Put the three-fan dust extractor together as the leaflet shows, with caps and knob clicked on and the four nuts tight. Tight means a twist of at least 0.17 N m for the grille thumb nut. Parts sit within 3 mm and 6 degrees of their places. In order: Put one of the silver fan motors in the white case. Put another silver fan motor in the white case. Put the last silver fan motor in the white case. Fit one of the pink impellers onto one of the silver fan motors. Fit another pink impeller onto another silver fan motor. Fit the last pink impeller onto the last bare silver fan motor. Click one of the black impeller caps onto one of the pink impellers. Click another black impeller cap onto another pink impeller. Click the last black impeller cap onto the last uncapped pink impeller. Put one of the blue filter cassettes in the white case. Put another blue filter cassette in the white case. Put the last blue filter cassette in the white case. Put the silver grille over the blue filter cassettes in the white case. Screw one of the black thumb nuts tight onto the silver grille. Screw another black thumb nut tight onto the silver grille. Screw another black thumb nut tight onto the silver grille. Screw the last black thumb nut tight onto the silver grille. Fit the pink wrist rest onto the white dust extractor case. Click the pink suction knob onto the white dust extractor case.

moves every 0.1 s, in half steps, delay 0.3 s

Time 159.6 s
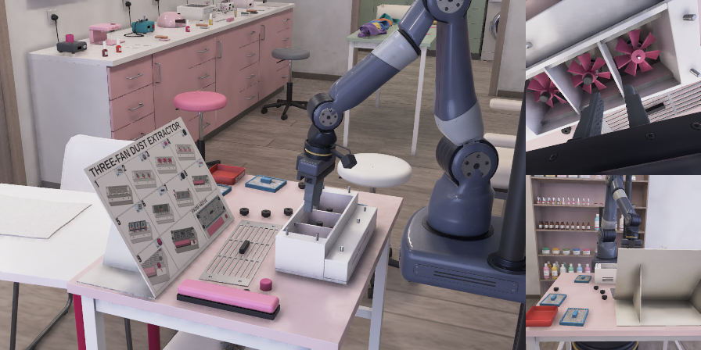C521 R527651593493600505446500416029e591533597

R441502420496562499500
R441504420496562499500
R441508420494562499500
R441514420494562501500
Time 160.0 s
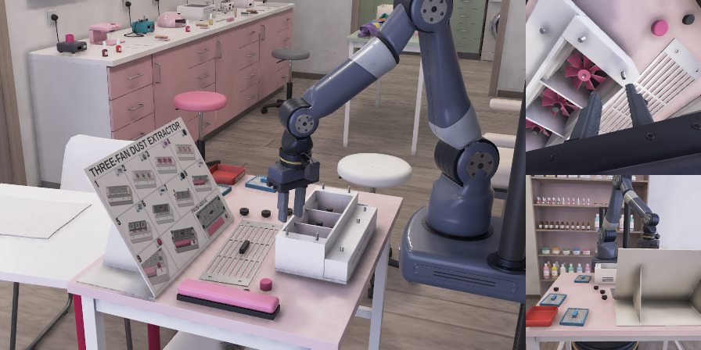C521 R516650577496600506419500442034e582536592

R446526423494558501500
R451540429494554501500
R461556445496548501500
R472566462496540503500
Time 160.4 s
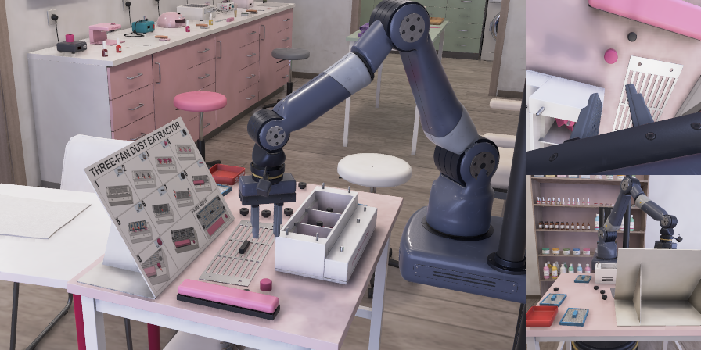C521 R503653559500600503401500484034e570544583

R485564480496528503500
R495552493498516502500
R500530500
hold
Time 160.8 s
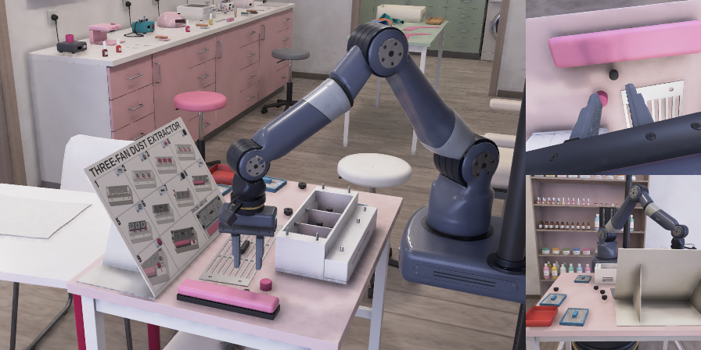C521 R495668548500600501402500520034e557557574

hold
hold
hold
hold
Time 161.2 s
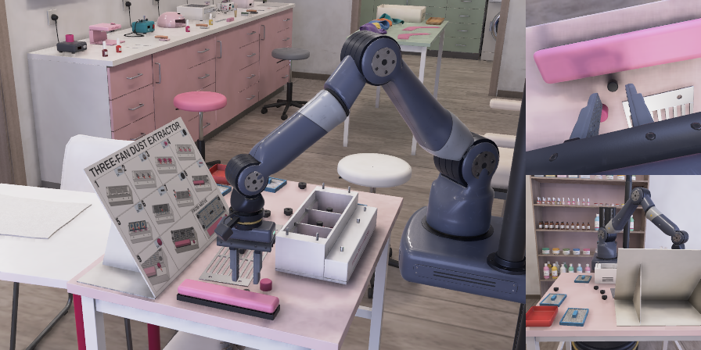C521 R494672548500600501403500523034e555559573

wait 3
R502512502
R504528501498500500500
R504538501
R502536502
R502522502
hold
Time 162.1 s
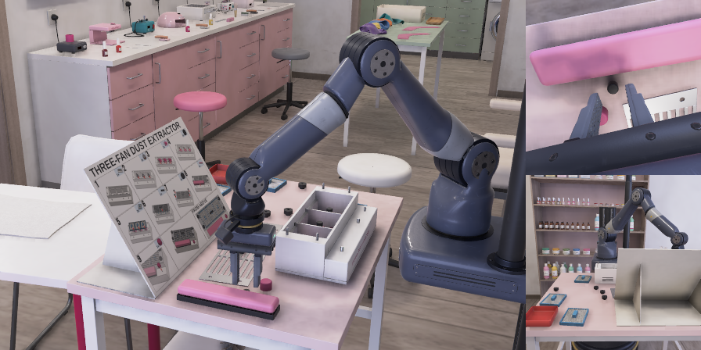C521 R495676548500600500403500522034e553562573

hold
R500498500500500500474
hold
hold
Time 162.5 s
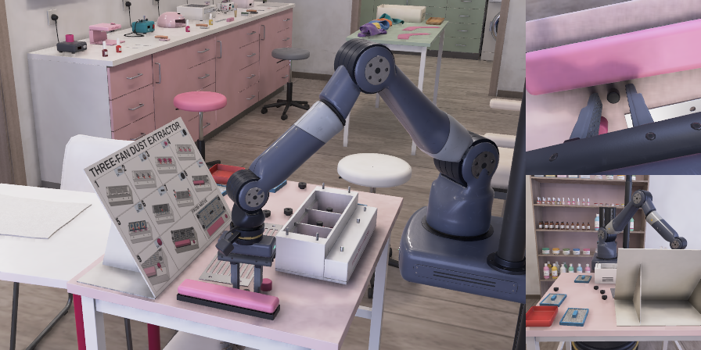C521 R495680548500600500403500522034e552563572

R502498502
hold
hold
hold
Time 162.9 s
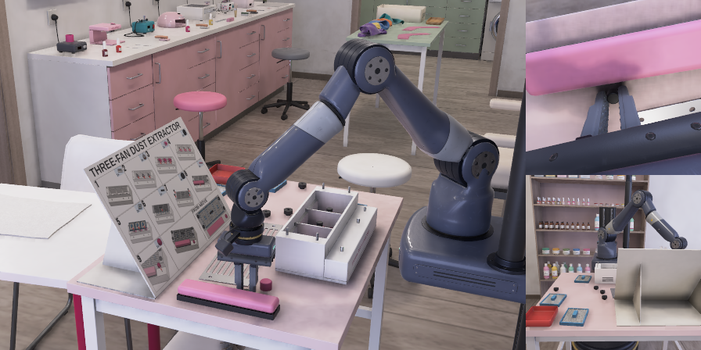C521 R495680548500600500403500522015e552563572

hold
R502478502
R504454501
R507428507500496500500
R512420512500494500500
R510444511500496500500
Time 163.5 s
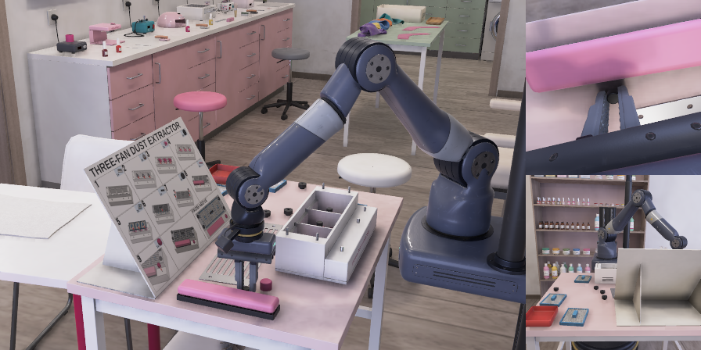C521 R495677548500600500403500522015e553563572

R507480505
hold
hold
R505480505
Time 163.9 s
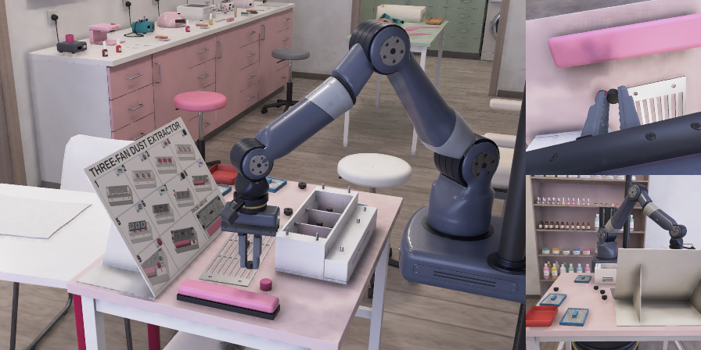C521 R496664549500600500402500519015e559555576

R512462512500496500500
R529454532500474500500
R546456550500452500500
R556460560500434500500
R561468566502424498500
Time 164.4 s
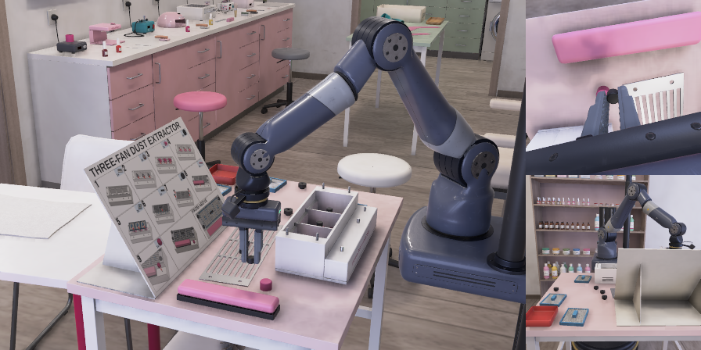C521 R497660550500600500402500518015e562552577

R558478564502420498500
R558482562502420498500
R558486564500420500500
R559492566500422500500
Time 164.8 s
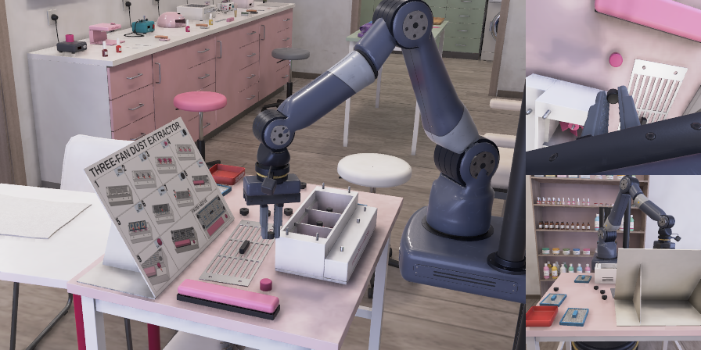C521 R510652564500600500406500465015e575540587

R558502564502430498500
R551514555502440498500
R536528539500460500500
R519536519500478500500
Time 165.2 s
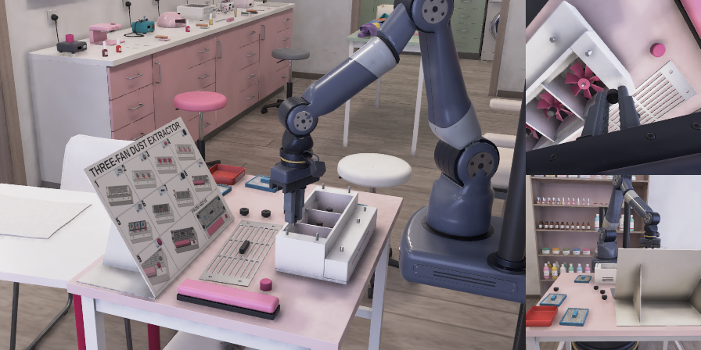C521 R522649578500600500441499419015e586535593

R507526507
hold
hold
R502498502
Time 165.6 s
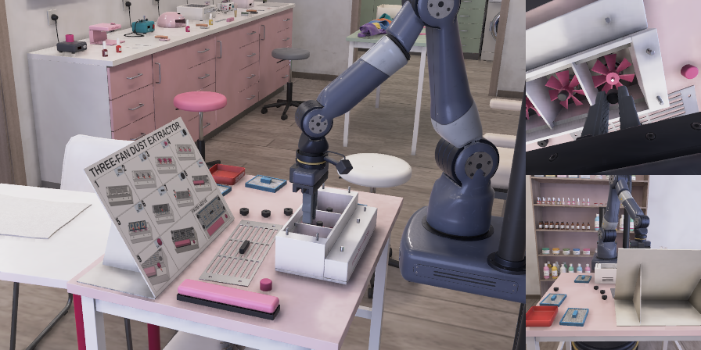C521 R529656585500600500465500406015e585535595

R502500502
R502514502
R500528500
R500536500
R502536502
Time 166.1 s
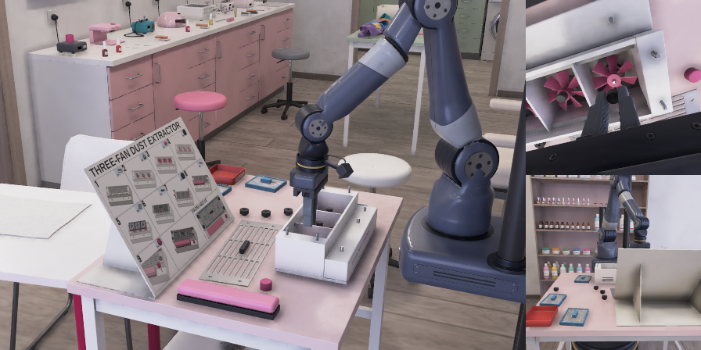C521 R529656585500600500465500406015e585535595

R502526502
R500512502
R500506500
R500508500
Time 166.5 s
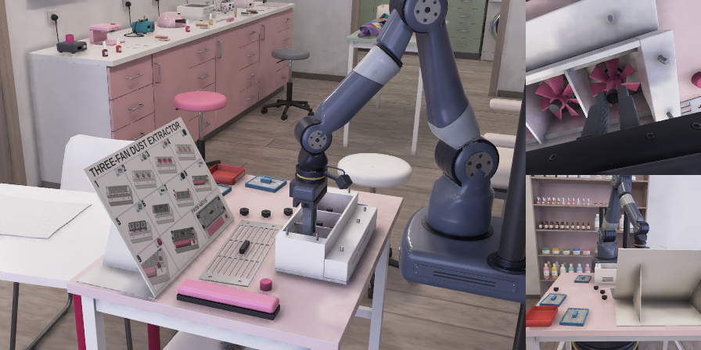C521 R529663585500600500465500407015e580537594

R502510502
R502512502
R502510502
R500508502
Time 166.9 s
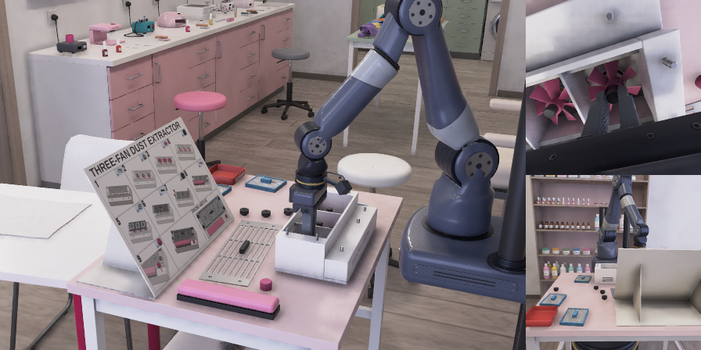C521 R529666585500600500464500407015e577539593

R500508502
hold
hold
R500500502
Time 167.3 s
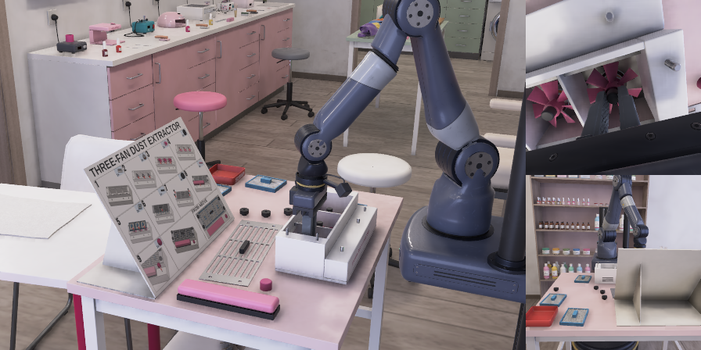C521 R529667585500600500464500407015e577539593

R502494502
R502492502
hold
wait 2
R500502502
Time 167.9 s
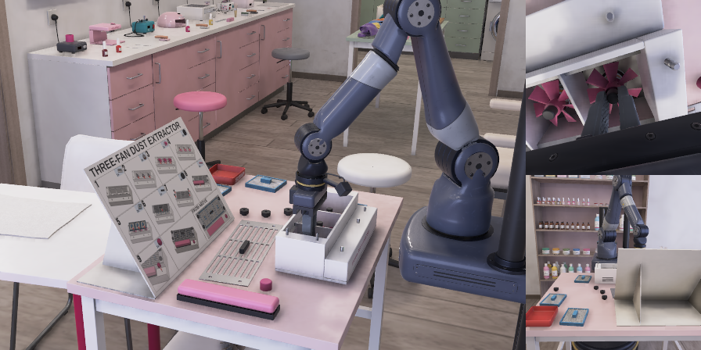C521 R529666585500600500464500407015e578538593

R500504502
R500504500
hold
hold
hold
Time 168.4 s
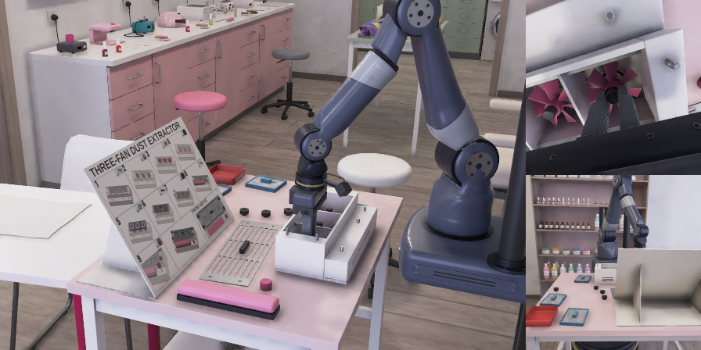C521 R529667585500600500464500407015e577539593

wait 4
R502500502500500500514
R502500502500500500513
hold
R500500500
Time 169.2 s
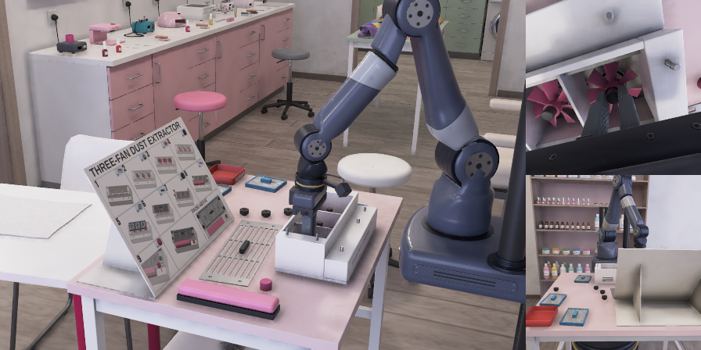C521 R529667585500600500464500407015e577539593

hold
hold
hold
R501478504
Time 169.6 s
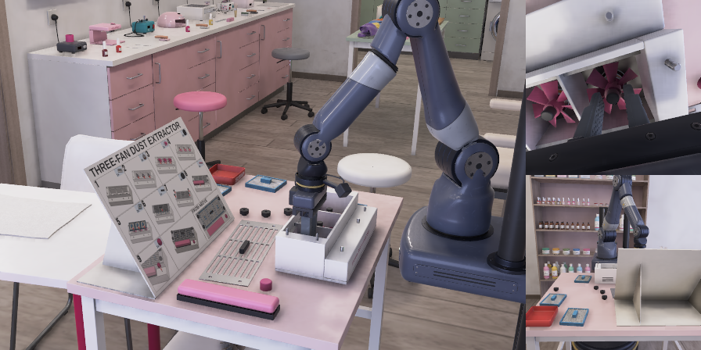C521 R529667585500600500464500407028e577539593

R498456510
R482442531
R466442556500500502500
R455458578500502502500
R447478589
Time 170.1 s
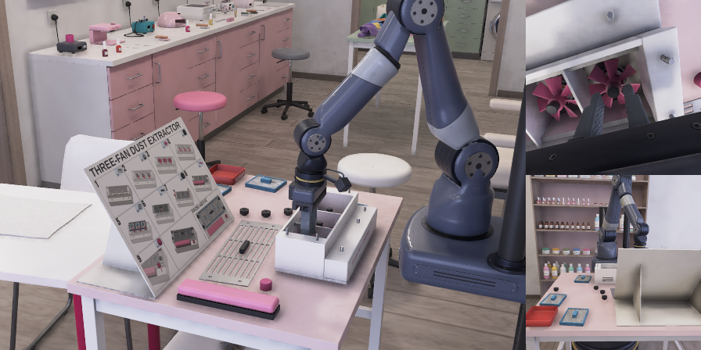C521 R528662586500600500464500407028e580537594

R443494594500502502500
R441504594502502502504
R443510594502502502500
R443514594503502504500
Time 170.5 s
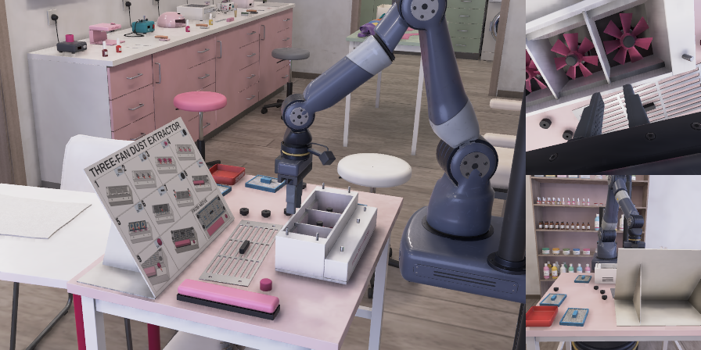C521 R519653601499600500464500407028e581536601

R443514594503504504500
R443514594503504504500
R441514594
R443514594503502504500
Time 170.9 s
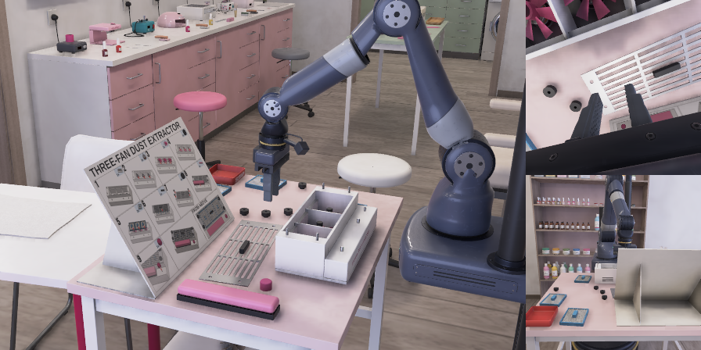C521 R505655624497600501462500408032e569544611

R443514592503504504500
R443514592503504504500
R443514592
R443514594501502504500
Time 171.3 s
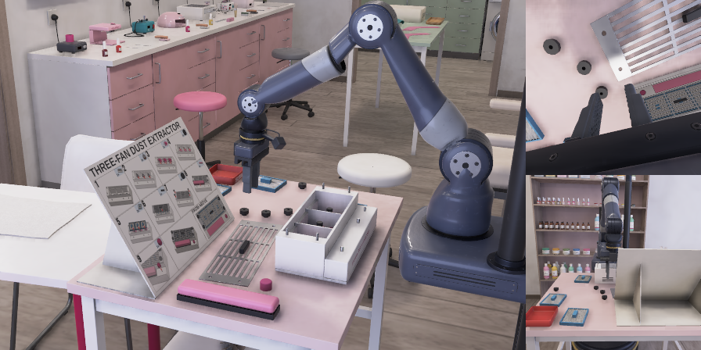C521 R492659645496600502460500408032e559553622

R443514592501502504500
R443514594503502504500
R443514592503502504500
R445516587503502504500
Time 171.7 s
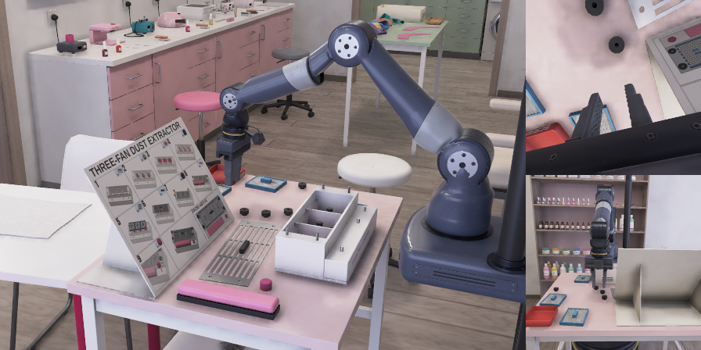C521 R479662665494600502458500409032e550568633

R458522567
R474524542
R487514520
R497504507
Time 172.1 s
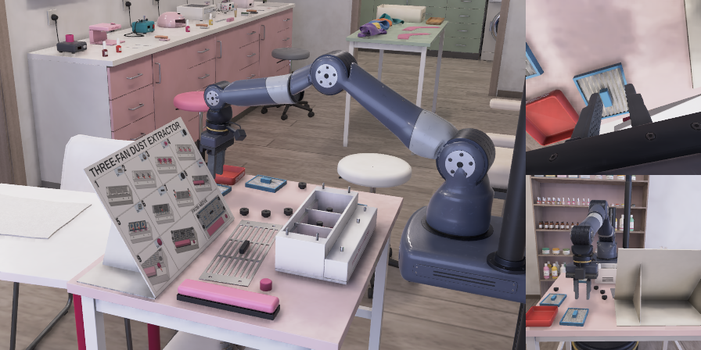C521 R467666684493600503457500410032e542590642

hold
R502496500
hold
hold
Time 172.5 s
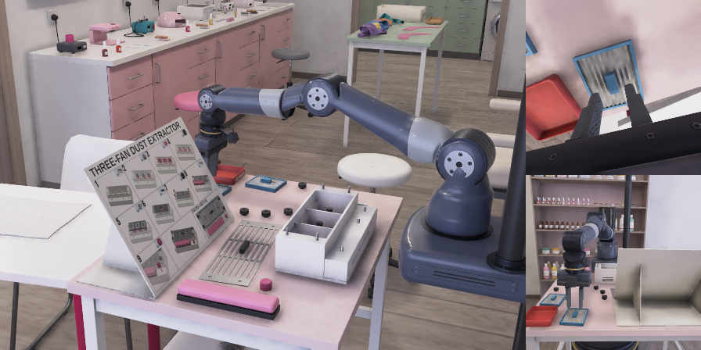C521 R464669688492600504457500410032e541595644

hold
R502496498
hold
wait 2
R504514499500500498500
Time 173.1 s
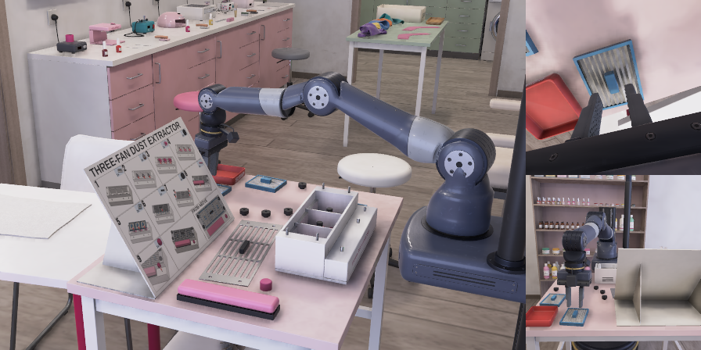C521 R464668688492600504457500410032e541595644

R504528499497500496500
R504522499
R504512499
R502516500
R502528500
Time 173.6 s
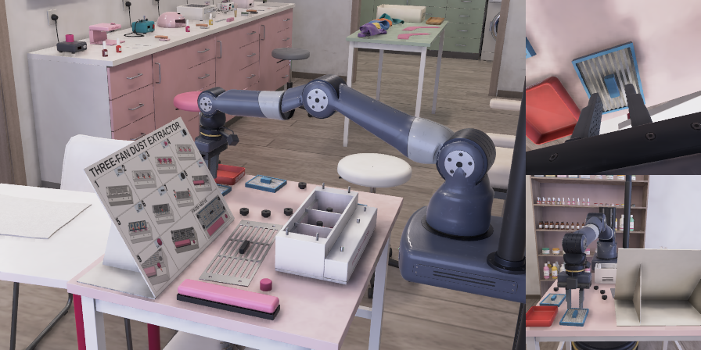C521 R465672688494600503457500410032e541599644

R502520500
R502506500
hold
hold
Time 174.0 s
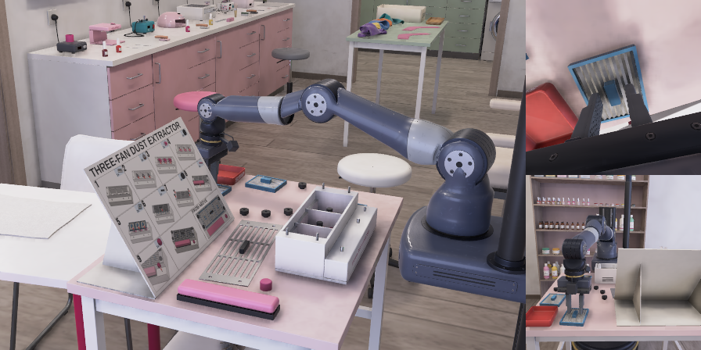C521 R465677688494600503457500410032e540600645

R502498500500500500475
hold
hold
hold
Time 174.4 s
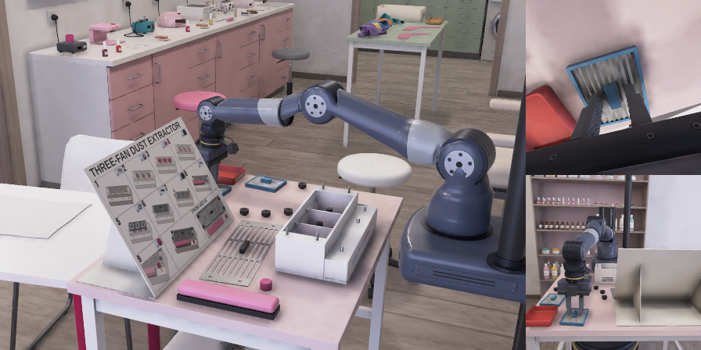C521 R465677688494600503457500410030e540601645

hold
hold
hold
hold
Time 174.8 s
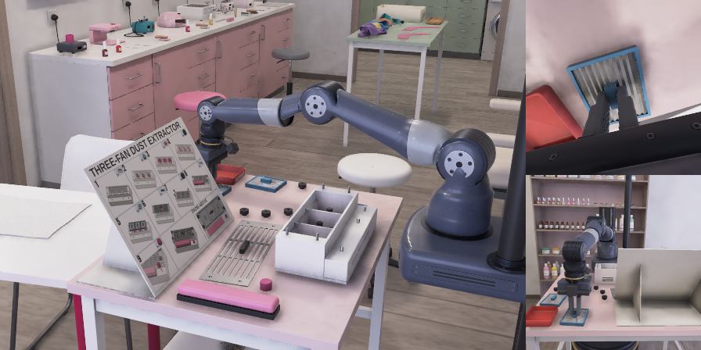C521 R465677688494600503457500410013e540601645

R511482490
R521464477
R540456456
R555460439500498500500
R567462425
R571468422500498498500
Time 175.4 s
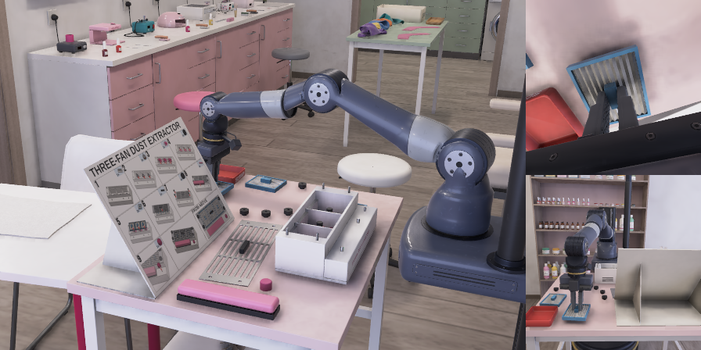C521 R468673685493600503457500410013e542593643

R550478446
R521490479
hold
R502500500
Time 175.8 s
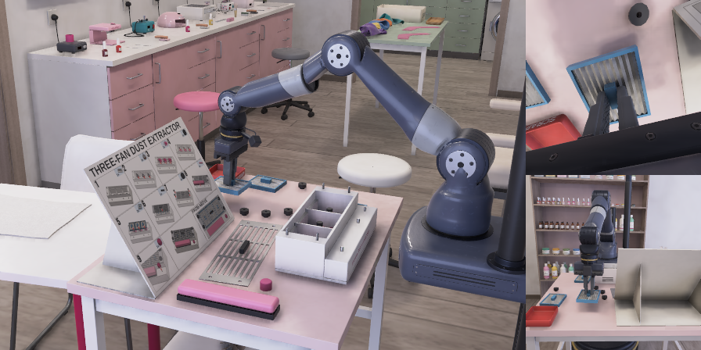C521 R482665669493600504458500409013e552565633

R504498497
R526488472500498500500
R553476439
R571468422500498502500
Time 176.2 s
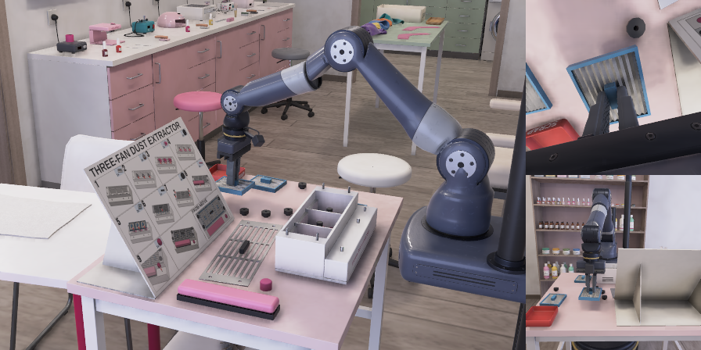C521 R482665668494600503458500409013e552565633

R573470420500496500500
R572470418
R573470420498498498500
R573470420498498498500
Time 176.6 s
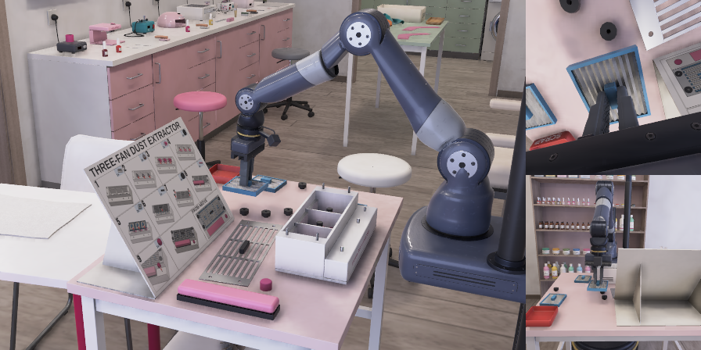C521 R495659653493600503460500408013e563551624

R573470420500496500500
R573470420
R571470420498498498500
R571472420498498498500
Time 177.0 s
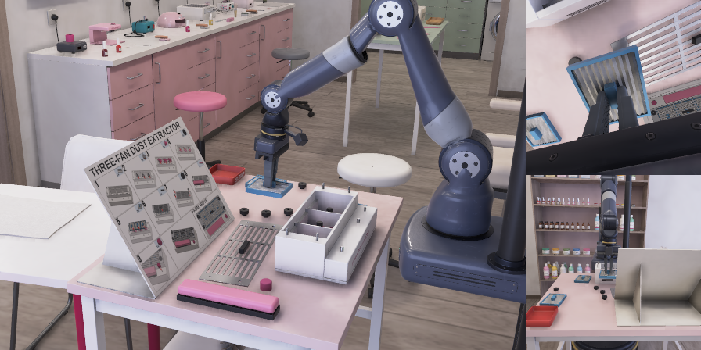C521 R511653635493600503462500407013e577540613

R573476420
R571486422500498500500
R565500425
R548518444498498498500
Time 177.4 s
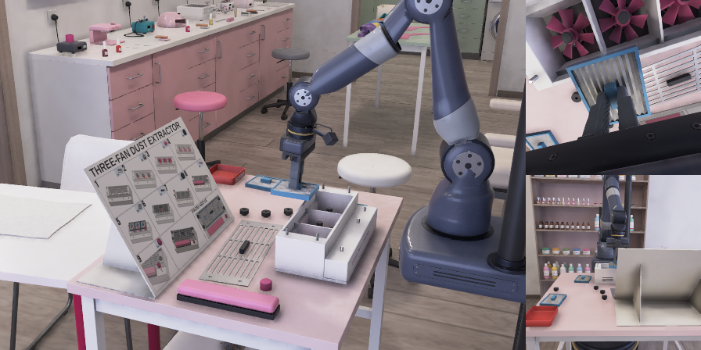C521 R526647618493600503463500407013e593532605

R526532470
R509526491
hold
hold
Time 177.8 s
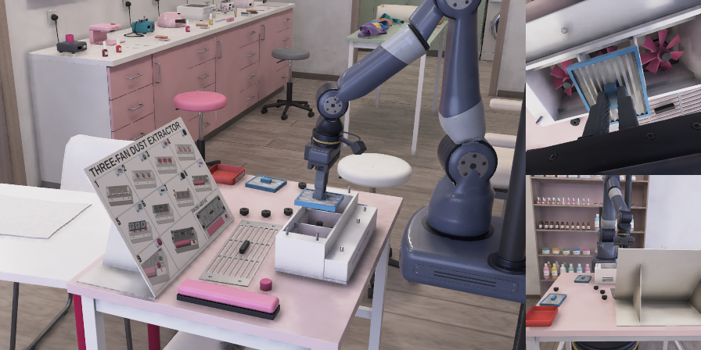C521 R536649606493600503465500406013e600530602

hold
R500500500
R500502500
R500508500
R498512502
R498510502
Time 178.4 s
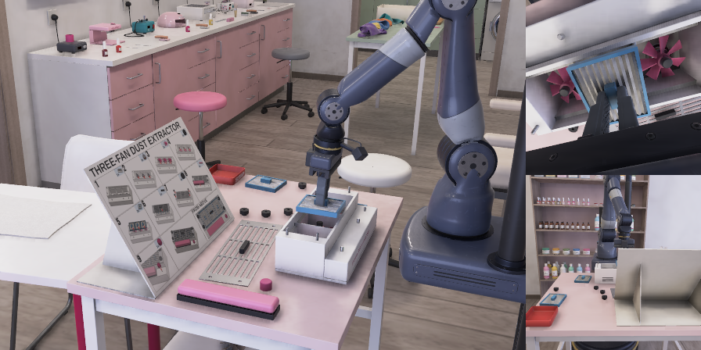C521 R537652605494600502464500407013e598531601

R500508500
R502508500
R502508502
R502508502
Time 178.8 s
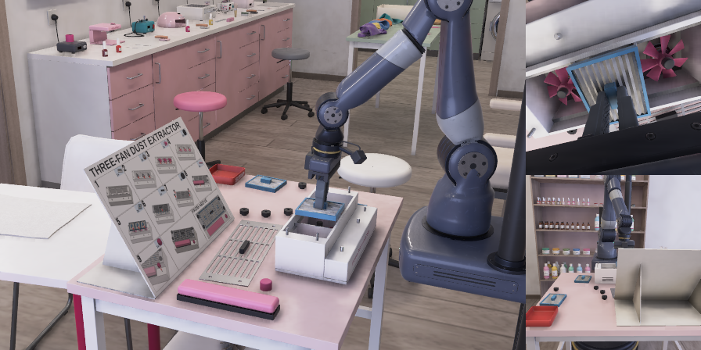C521 R536654605494600502465500407013e596531602

R500508500
R500504500
hold
hold
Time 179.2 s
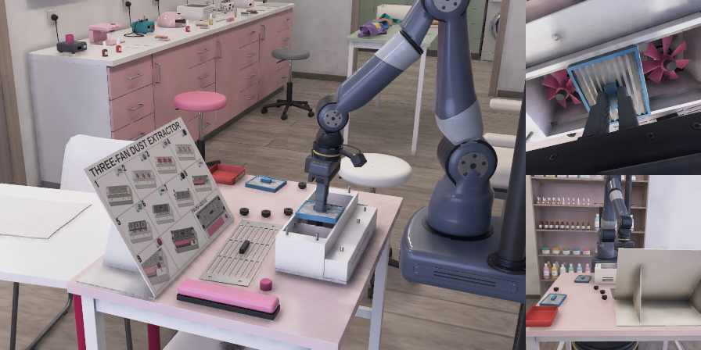C521 R537656605494600502464500407013e594532602

hold
hold
R500500502
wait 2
R500508502
R500516502
R500520502
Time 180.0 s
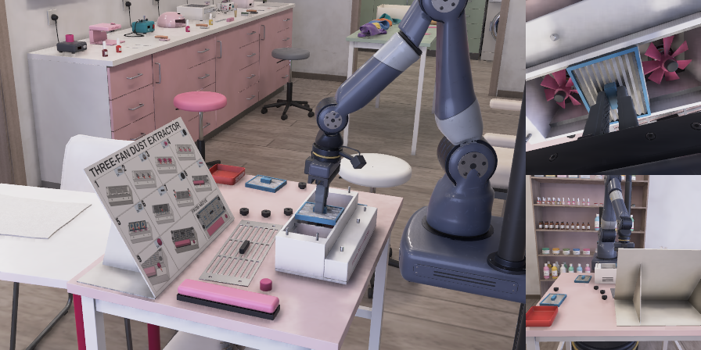C521 R536657605494600502465500406013e593532602

R500518500
R500510500
hold
hold
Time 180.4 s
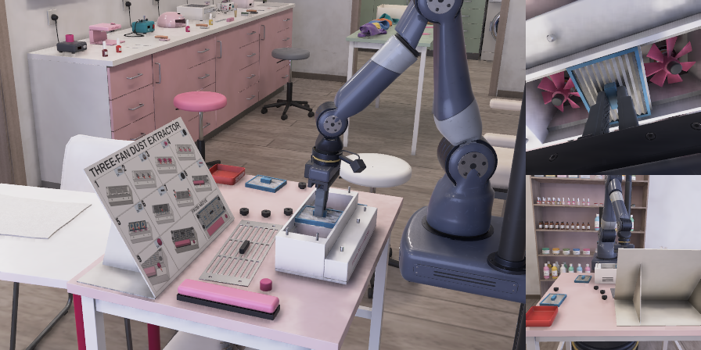C521 R536660605494600502465500406013e590533602

R500504502500500500514
R500504502500500500513
hold
R502502500
hold
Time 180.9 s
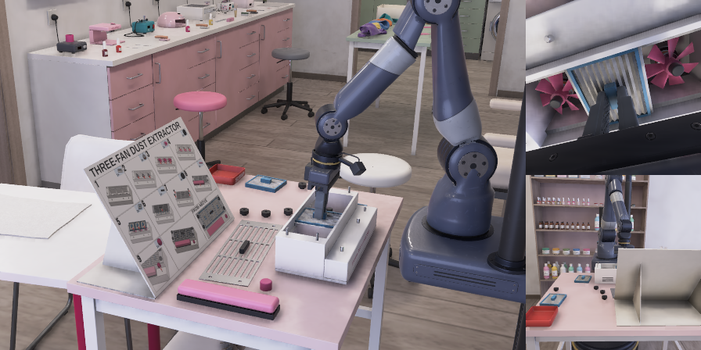C521 R536661605494600502465500406020e590533602

hold
R502480500
R502460502
R509454519
R518458540
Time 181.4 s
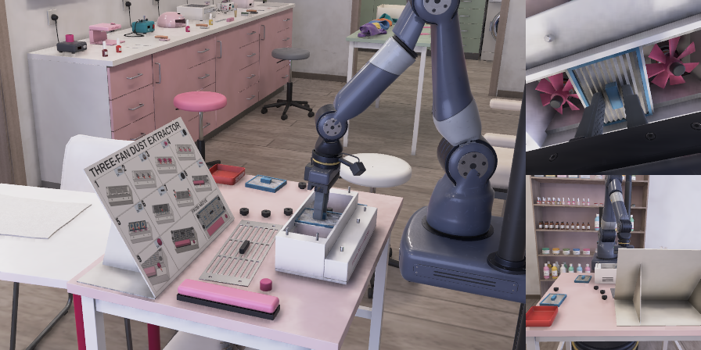C521 R537660606494600502465500406026e591533602

R528472566500502498500
R538488587500504498506
R541500597499504496500
R541506597499506496500
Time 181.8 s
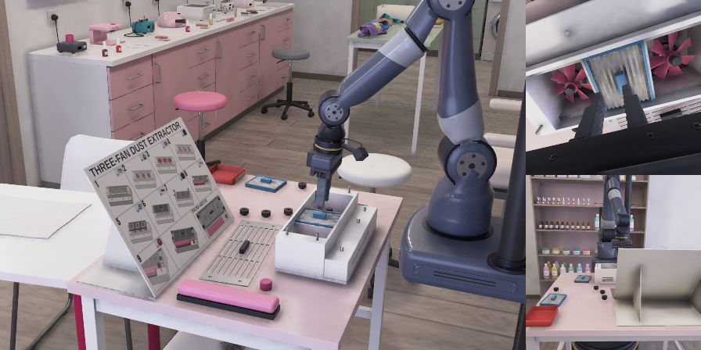C521 R538652610494600502465500406026e599531603

R541510597499506496500
R541514597499506496500
R539522595501506496500
R536532592501504496500
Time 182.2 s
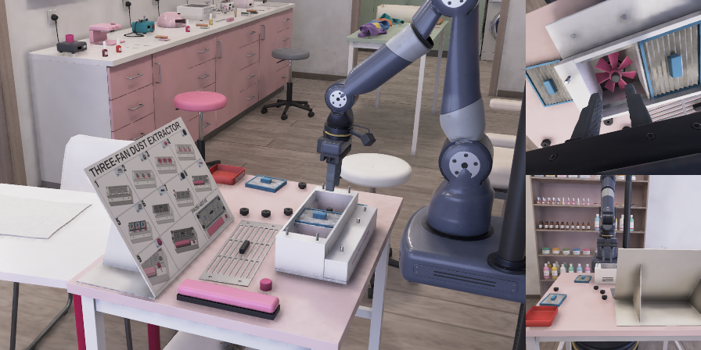C521 R548651632496600501461499408032e602530608

R532546578499504496500
R528556563499504496500
R516556538
R507552517
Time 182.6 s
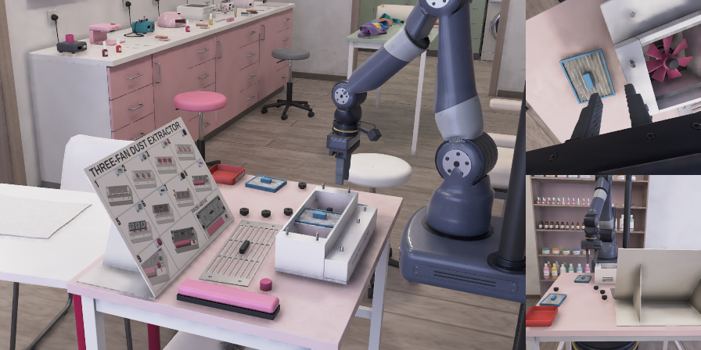C521 R556657652498600500457499410032e597533619

R503532506
hold
hold
hold
